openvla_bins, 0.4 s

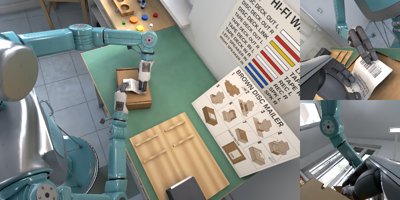R -119 -66 887, 17 -68 72, 6 -72 -69, 0, tips 15 40 124, 21 52 126, 4 52 125. L -43 -75 914, -15 47 87, -3 -88 47, 23, tips 15 -27 124, 21 -66 125, 4 -66 126. Base. Camera 1660, 14 -43 -89

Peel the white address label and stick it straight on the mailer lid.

129 133 126 131 120 111 0 128 128 128 128 128 128 128 128 128 128 128 128 128 128 128 64 128 128 128 128 128 128 128 128 128 128 128 128
